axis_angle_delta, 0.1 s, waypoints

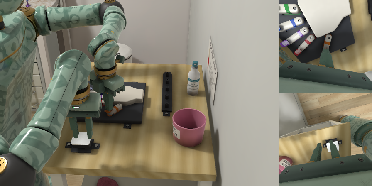R 422 -198 102, 1 1 -100, -100 0 -1, 27. L 462 -4 50, 2 0 -100, 78 -62 1, 0. Base. Camera 638 -902 725, -7 82 -57, 100 7 -2

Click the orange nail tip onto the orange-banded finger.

right position: 0.2 0.0 0.0; rotation: 0.20 0.18 0.96 0.3
left position: 0.0 0.0 -1.1; rotation: 0.46 0.89 -0.03 0.8
base: 0.0 0.0 0.0
